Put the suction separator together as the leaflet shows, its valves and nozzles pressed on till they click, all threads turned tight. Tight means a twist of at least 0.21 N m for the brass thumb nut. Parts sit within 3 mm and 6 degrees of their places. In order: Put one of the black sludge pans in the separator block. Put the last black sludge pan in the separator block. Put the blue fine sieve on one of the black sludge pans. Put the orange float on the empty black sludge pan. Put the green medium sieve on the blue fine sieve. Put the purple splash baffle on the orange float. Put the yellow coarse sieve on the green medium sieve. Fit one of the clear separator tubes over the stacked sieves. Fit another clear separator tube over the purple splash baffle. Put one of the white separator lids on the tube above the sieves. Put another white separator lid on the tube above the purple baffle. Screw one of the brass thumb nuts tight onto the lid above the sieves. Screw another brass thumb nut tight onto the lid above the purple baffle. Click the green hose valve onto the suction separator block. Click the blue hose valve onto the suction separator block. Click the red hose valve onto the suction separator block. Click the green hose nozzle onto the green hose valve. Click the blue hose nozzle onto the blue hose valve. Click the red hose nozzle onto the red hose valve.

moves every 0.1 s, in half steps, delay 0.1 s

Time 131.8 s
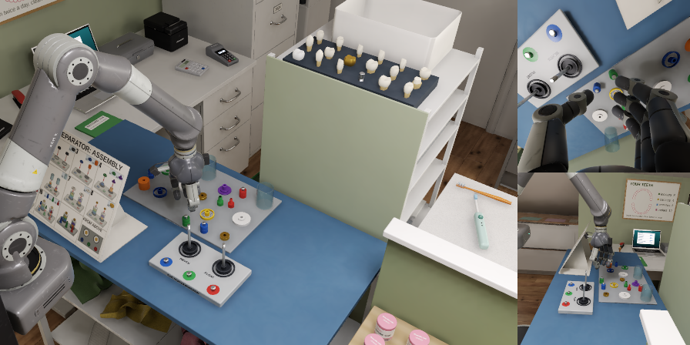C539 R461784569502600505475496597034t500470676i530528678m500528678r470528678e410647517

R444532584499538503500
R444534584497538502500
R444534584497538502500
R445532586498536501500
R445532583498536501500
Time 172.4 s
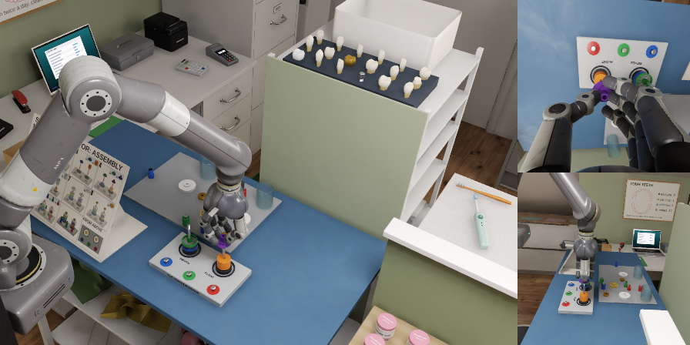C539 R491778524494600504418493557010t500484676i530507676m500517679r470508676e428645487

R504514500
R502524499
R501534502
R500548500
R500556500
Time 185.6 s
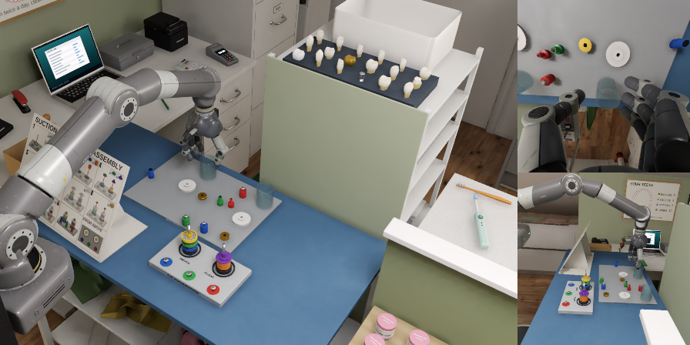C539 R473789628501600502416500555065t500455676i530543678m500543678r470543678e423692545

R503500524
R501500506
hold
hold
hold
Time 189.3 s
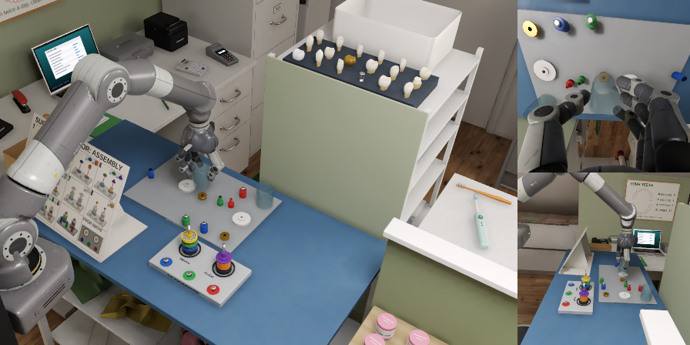C539 R471784596502600504417499555051t500465675i530529677m500539679r470530677e421660524

R494462405
R494464405499502503500
R492464406
R493464408
R493466408
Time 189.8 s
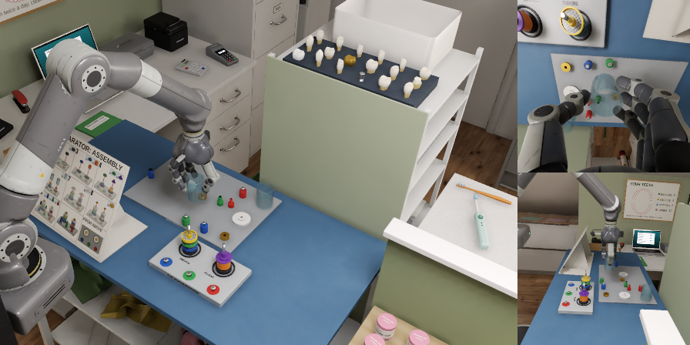C539 R469775573501600505417498556051t500465675i530529677m500539679r470530677e416647509

R494468405
R494474405499502503500
R494480410
R496494432
R497510457
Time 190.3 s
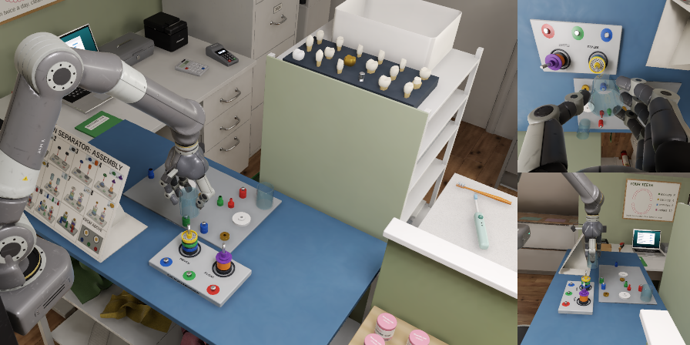C539 R466767545501600506418497557051t500465675i530529677m500539679r470530677e407635491

R499516479
R501512494
R500506500498500501500
hold
R500500500t500508499m500487498r500499500
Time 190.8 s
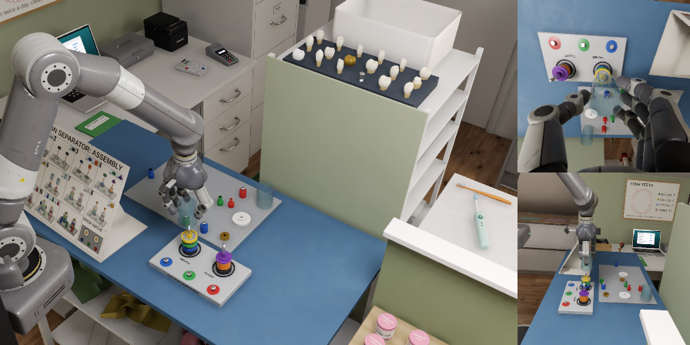C539 R466770542500600505418497557051t500465675i530529677m500539679r470530677e408636491

hold
hold
R501522497m500489498
R504546495501500502500t500507499r500501500
R505556497t500505499i500501500m500490498
R503556501
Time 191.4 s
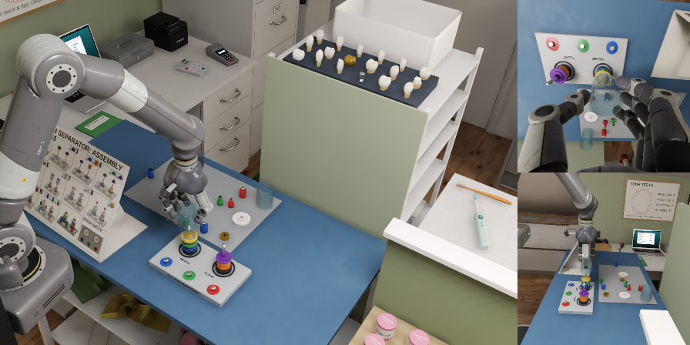C539 R467776541499600505418496557051t500464676i530529677m500539679r470529677e413639494

R498556501t500504499m500491498r500501500
R497556499i500501500
R500554500t500505499m500489498
R500550500t500507498i500499500m500489498
R500540500t500509498m500488498r500499500
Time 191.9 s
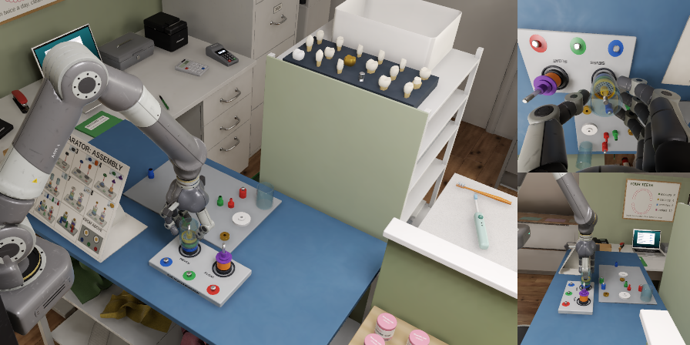C539 R467792541499600505418496557051t500464676i530530677m500538679r470530677e422645500

R499526498
R500512500
R500504500
Rt500507498m500490498
Rt500507499
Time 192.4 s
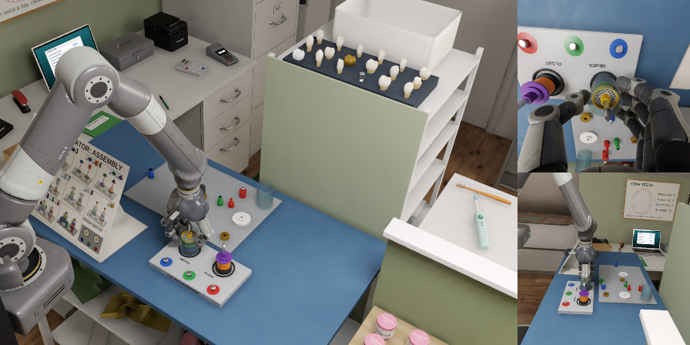C539 R467797541499600505418496557051t500464676i530529677m500539679r470529677e424647501

Rt500506499
Ri500501500m500489498
Rt500505499m500491498
Rt500502500i500501500m500497500
Rt500499500m500501500r500501500
Rt500498500i500502500m500502500r500502500
Rt500496500i500503500m500503500r500504500
Rt500495500i500505500m500504500r500505500
Rt500492500i500511501m500507500r500511501
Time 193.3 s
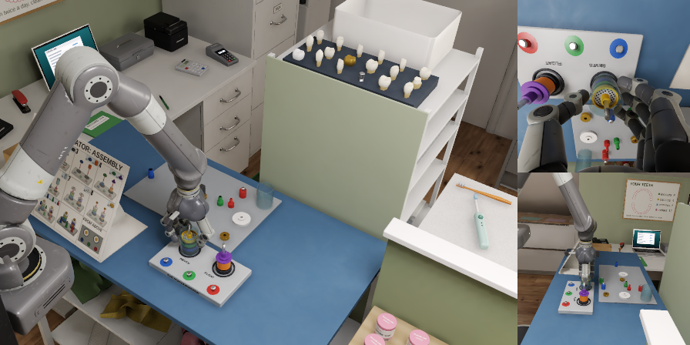C539 R467797541499600505418496557058t500461676i530533677m500542679r470533677e424647501

Ri500510501m500504500r500510501
Ri500508501m500499500r500508501
Ri500504500m500497499
hold
Rr500501500
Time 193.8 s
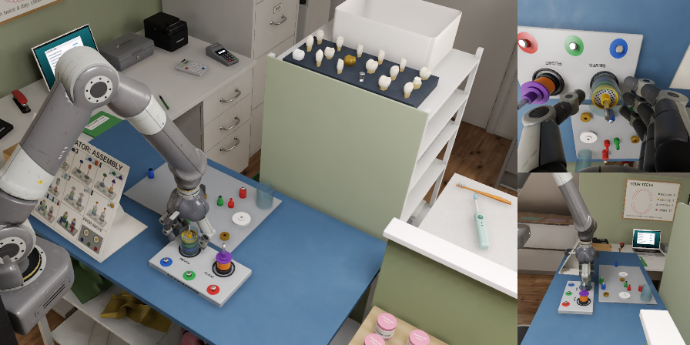C539 R467797541499600505418496557065t500455676i530543678m500543678r470543678e424647501

R500496500
R500476500
R501452502
R513436513
R529434529502500499500
R550462551501500497500e503508520
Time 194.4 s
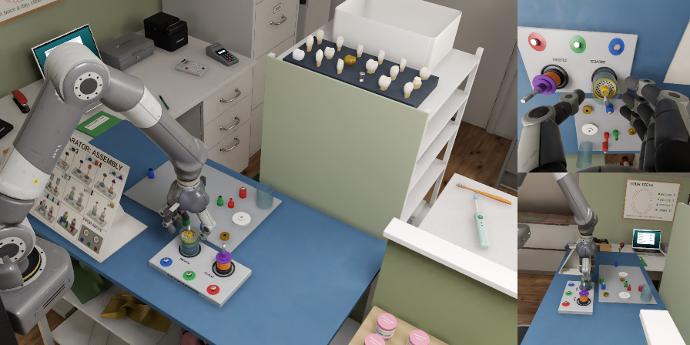C539 R469786543500600505418497556065t500455676i530543678m500543678r470543678e418642497

R565496568501500497500e529532543
R573512577
R574512574501502497500
R571508574502502496500
R569508575504500495500
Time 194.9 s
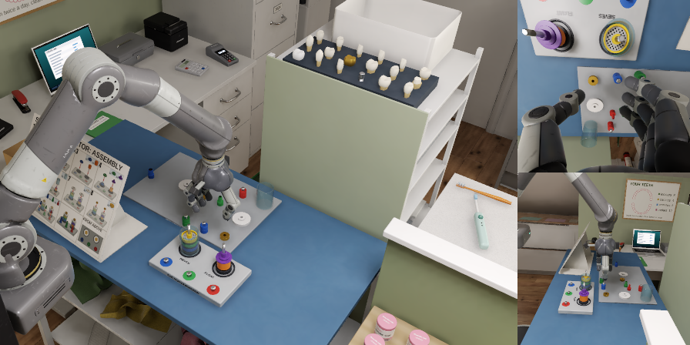C539 R485785560501600506418497557065t500455676i530543678m500543678r470543678e426652507

R572510575504500495500
R574512574
R573510573502502496500
R571510574504502495500
R566508570504500495500
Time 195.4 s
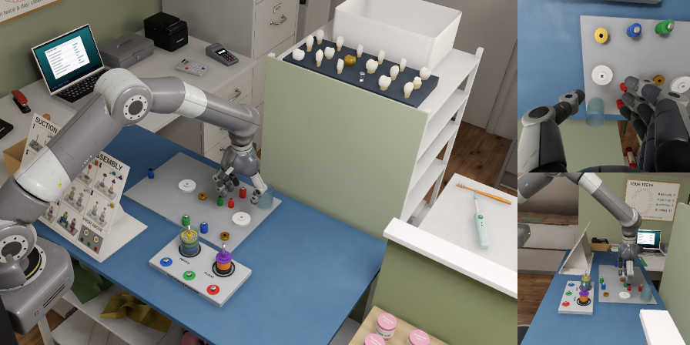C539 R507787582503600507418499558065t500455676i530543678m500543678r470543678e439675521

R563508565504500495500
R554508554
R538506540502502496500
R523502521
R508500509
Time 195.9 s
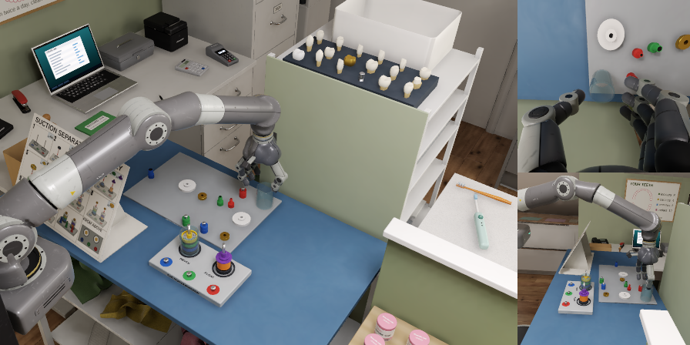C539 R521789597506599509419499558065t500455676i530543678m500543678r470543678e445695528

hold
hold
hold
R502516499
R502534499
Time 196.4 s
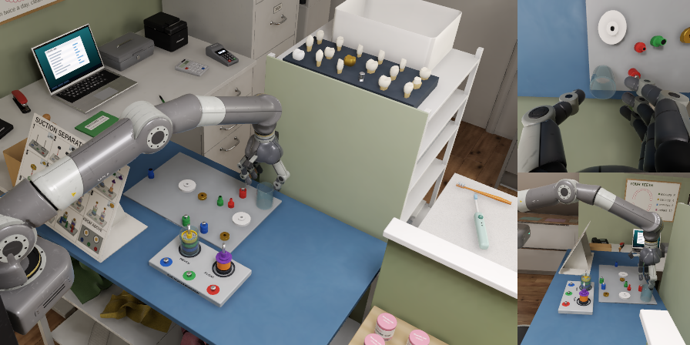C539 R521789597507599510419500558065t500455676i530543678m500543678r470543678e445696528

R500540500
R500534500
R499528498
R499526498
R500516500
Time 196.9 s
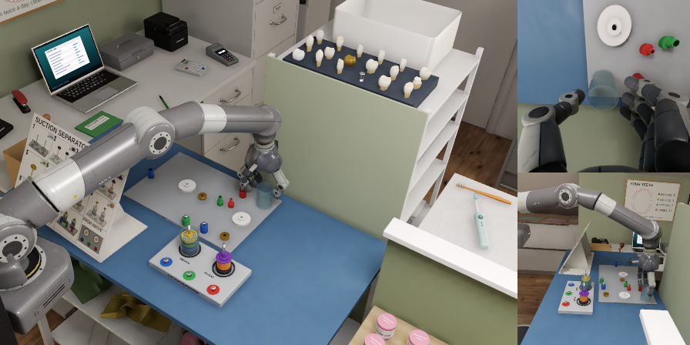C539 R521799597506599509419500558065t500455676i530543678m500543678r470543678e446700529

R500506500
R500500500
hold
hold
Rt500508500i500492500m500492500r500492500
Rt500502500i500499500m500499500r500499500
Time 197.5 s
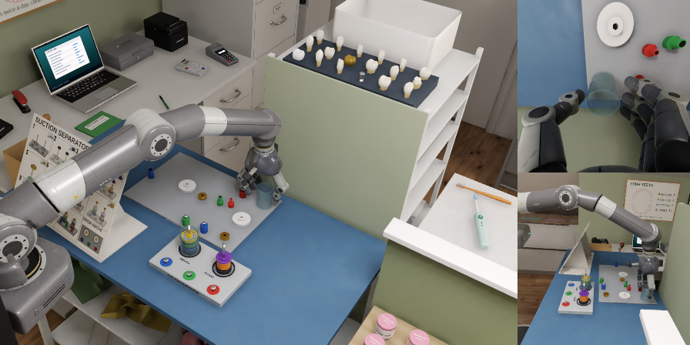C539 R521801597507599510419500558065t500455676i530543678m500543678r470543678e446701529

Rt500505500i500497500m500497500r500497500
Rt500505500i500495500m500495500r500495500
Ri500495500m500495500r500495500
Rt500501500i500495500m500495500r500495500
Rt500502500i500499500m500499500r500499500
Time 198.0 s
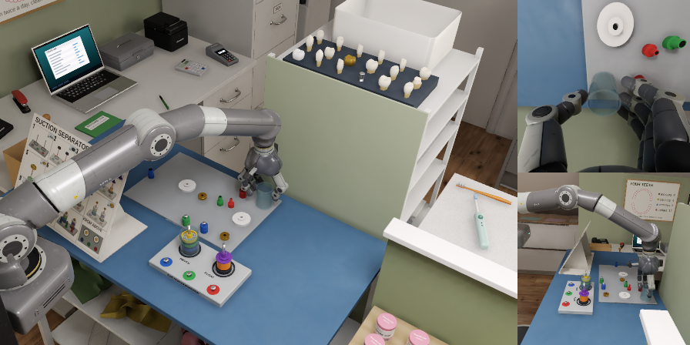C539 R521801597507599510419500558053t500461676i530536678m500537678r470536678e446701529

Rt500505498i500499499m500497499r500498499
Rt500510498i500497499m500496499r500497499
Rt500510498i500496499m500495499r500497499
R497488495t500509499m500493499r500497500
R493468485i500497500m500490499r500497500
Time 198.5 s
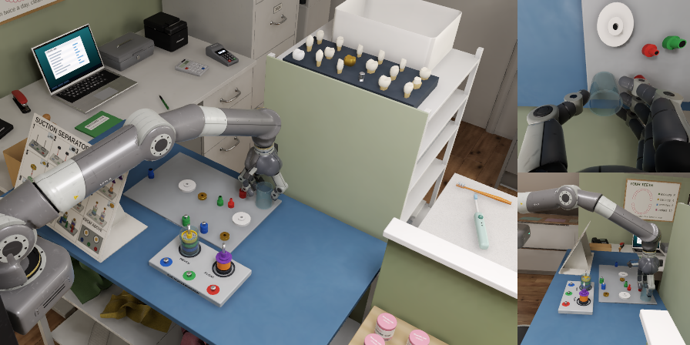C539 R521800597506599509419500558051t500465675i530532677m500538678r470532677e446699528

R487450468t500508499i500497500m500489498r500497500
R477442444500498500500m500488498r500497500
R470444424i500498500
R467450415t500506499m500490499r500499500
R464458414499500503500t500505499i500501500m500491499r500501500e471412450
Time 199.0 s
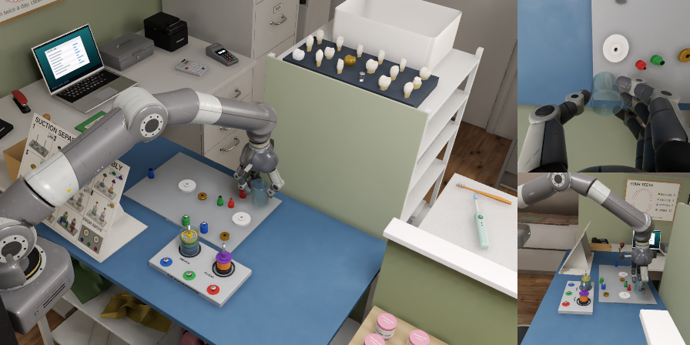C539 R517788586507599510418500558050t500466676i530529677m500539679r470529677e443679521

R464464414t500503499m500492499r500502500e470422451
R463466410t500502499i500503500e470430448
R465466409499498503500m500493499r500502501e470436443
R465468409m500491498r500501500e468440444
R463470410t500506499i500499500m500490498r500499500
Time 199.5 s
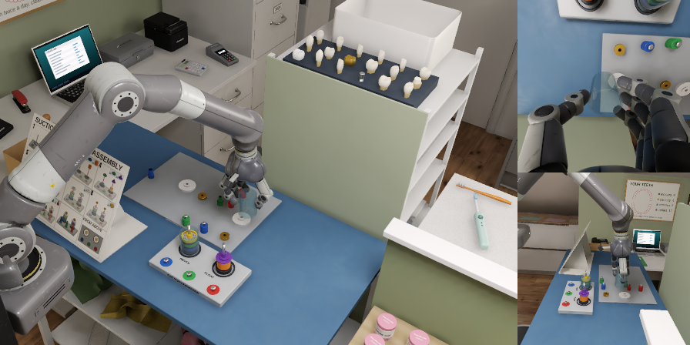C539 R506777559506599511418499557051t500464676i530531677m500538679r470531678e432654502

R463470410499500503500t500509498i500497500m500489498r500497499
R463470410t500510498
R463470410
R466474413499498503500t500508498m500491498
R470482424t500506499i500501500r500501500
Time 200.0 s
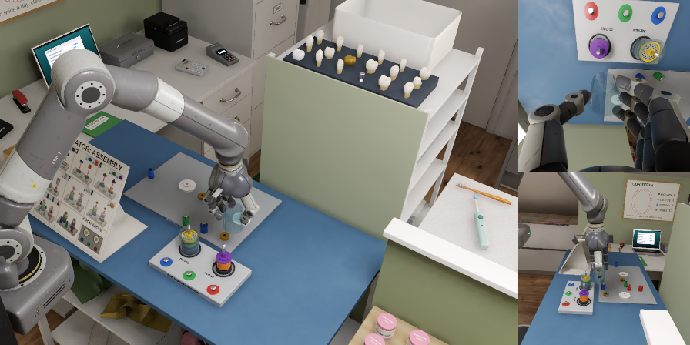C539 R496769534506599511418499557050t500465676i530529677m500538679r470528677e421640487

R478498445t500504499m500492498
R490508469i500502500r500502500
R498510489t500503500m500492499
R499508498t500504499m500490498
Rt500507499i500499500m500489498r500499500
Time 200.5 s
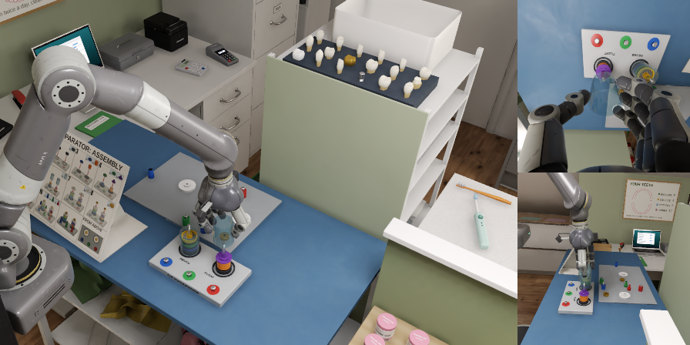C539 R492769524505599511417498556051t500464676i530530677m500538679r470530677e419639484

Rt500508498
R500500500
hold
Rm500491498
Rt500506499
R502512499t500505499i500501500r500501500
R503534498
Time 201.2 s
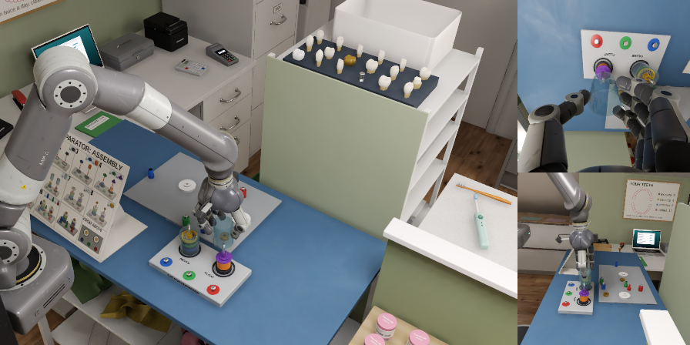C539 R492770524505599511417498556050t500465676i530529677m500538678r470529677e419639484

R504550500498500501500
R501556502m500490498
R500556500500500500500t500506499i500499500
R499554498t500507499m500489498r500499500
R499554498
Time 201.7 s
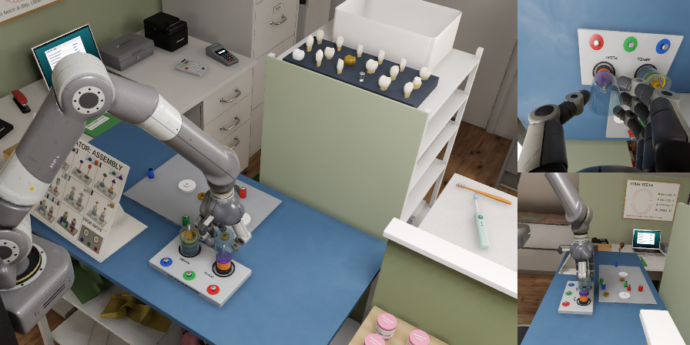C539 R492784523504599510418497557050t500464676i530530677m500538678r470530677e428645487

R498554501
R498546501t500506498m500491498
R500532500t500505499i500501501m500492499r500501501
R502518499t500504499i500501500
R500508500
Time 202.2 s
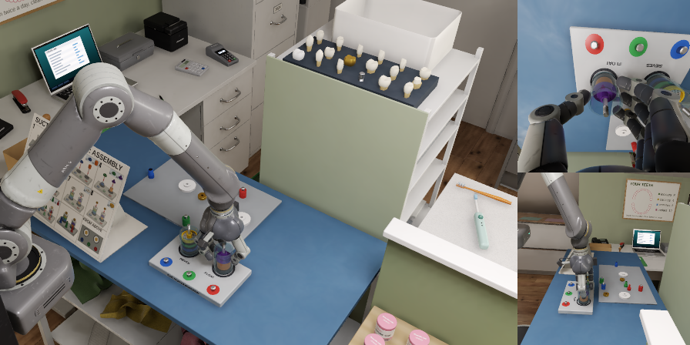C539 R492796523504599510418497557050t500465676i530530678m500538678r470530678e434650489

hold
Ri500501500
Rm500491498
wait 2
Rt500502500m500495500
Rt500501500m500501500
Rt500499500i500502500m500502500r500502500
Rt500497500i500503500m500503500r500503500
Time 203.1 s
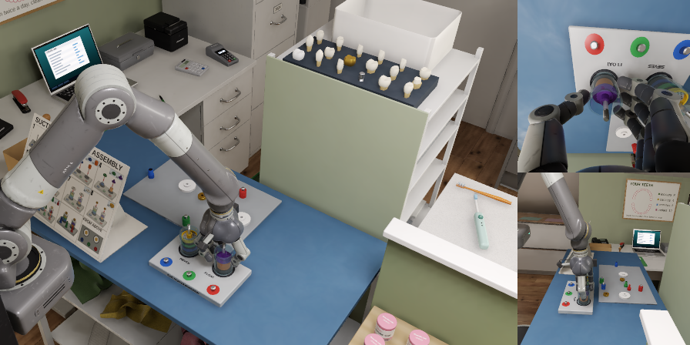C539 R492797524504599510418498557053t500464676i530531677m500540679r470530678e435650489

Rt500496500i500505500m500503500r500505500
Rt500492500i500509500m500507500r500511500
Ri500509501m500505500r500510500
Rm500501500
hold
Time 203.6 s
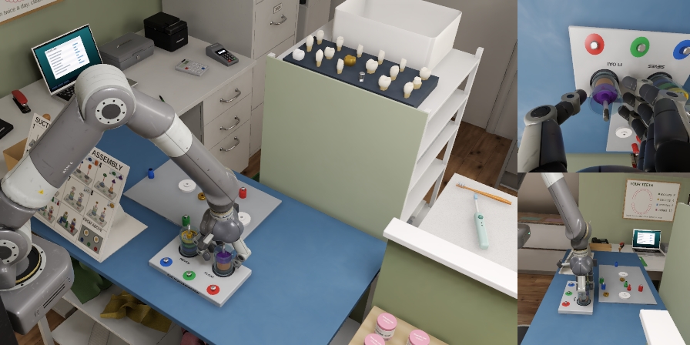C539 R492797524504599510418498557066t500456676i530541678m500545679r470542678e435650489

Ri500502500m500498500
hold
Rm500499499
R500486500
R500464500
R496440512
R488424531
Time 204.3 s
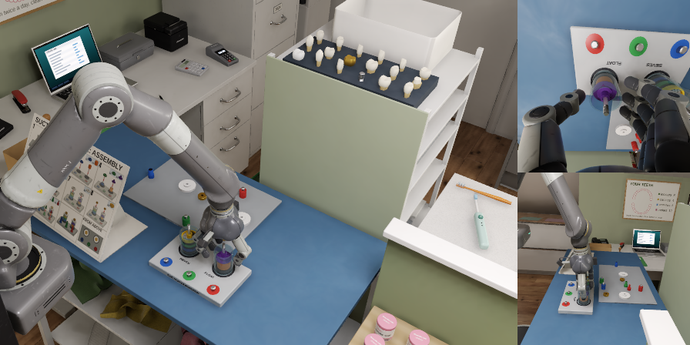C539 R492792524504599510418498557065t500455676i530543678m500543678r470543678e430647488

R480434555498500501500
R470464577497500502500e469492540
R465492592497500502500
R465510599497500502500
R465518596497500502500
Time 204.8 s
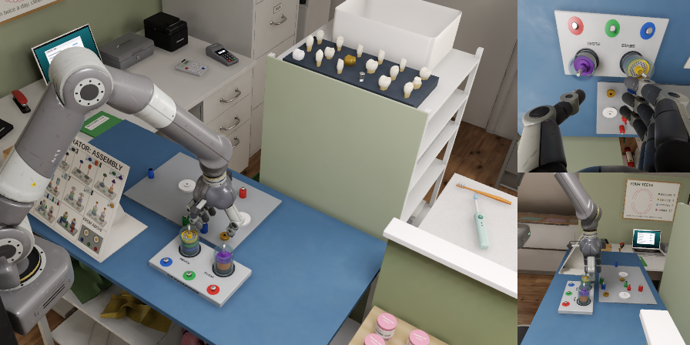C539 R485781543503600509418498557065t500455676i530543678m500543678r470543678e423645498

R463520596497498502500
R463520596
R463520596497500499500
R464520595
R464520595498500501500
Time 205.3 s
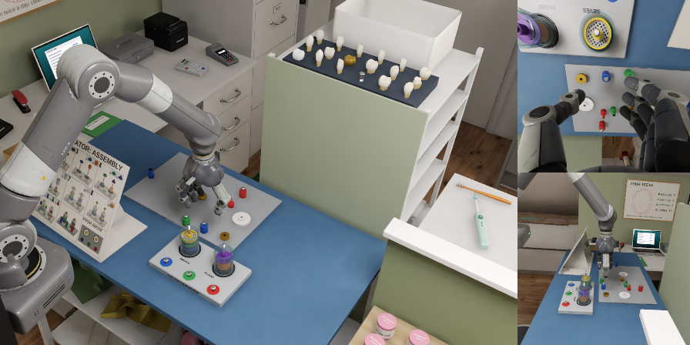C539 R476786566502600505417499556065t500455676i530543678m500543678r470543678e422651511

R464520595497500502500
R464520595
R463520596498500501500
R464520595498500501500
R466522594
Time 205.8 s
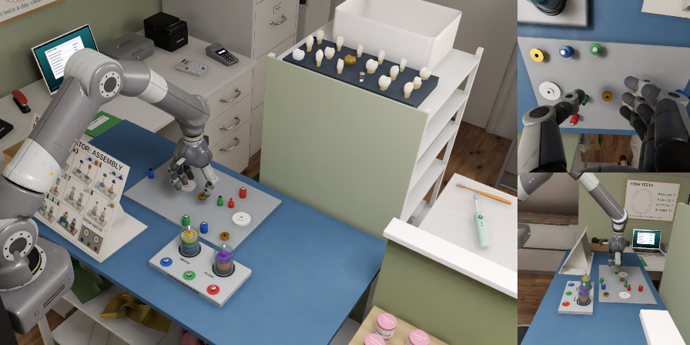C539 R465792595501600502418499557065t500455676i530543678m500543678r470543678e419665531

R467526591498498501500
R472526576
R481524554500500500500
R488516531
hold
